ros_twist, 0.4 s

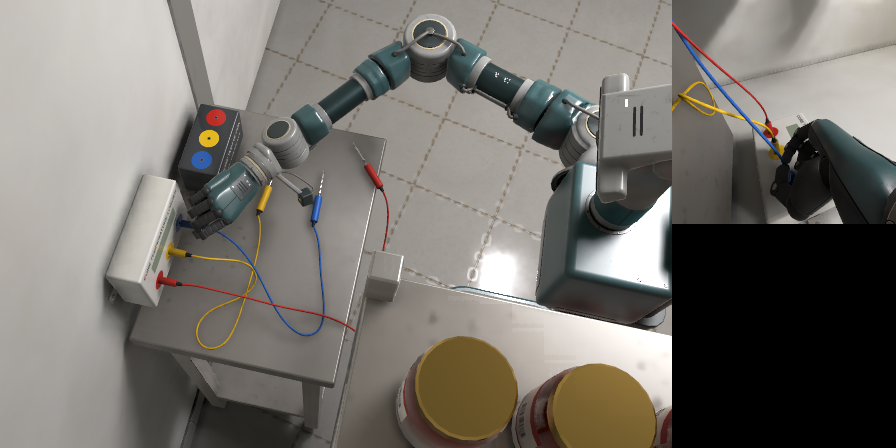R 708 97 98, 71 43 -56, -4 82 58, 0, tips 21 38 105, 20 56 106, 6 43 70, -10 41 63, -21 39 57. Base. Camera 392 528 1211, 6 -41 -91, -98 -22 3

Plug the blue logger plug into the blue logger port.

twist: {linear: {x: 0.000, y: 0.000, z: 0.000}, angular: {x: 0.00, y: 0.00, z: 0.00}}
gripper: {position: 0.000}
thumb: {thumb_x: -0.003, thumb_y: -0.004, thumb_z: 0.003}
index: {index_x: -0.001, index_y: 0.004, index_z: 0.002}
middle: {middle_x: 0.000, middle_y: 0.001, middle_z: -0.011}
ring: {ring_x: 0.000, ring_y: -0.001, ring_z: -0.010}
little: {little_x: -0.001, little_y: -0.002, little_z: -0.007}
cmd_vel: {linear: {x: 0.000, y: 0.000}, angular: {z: 0.000}}
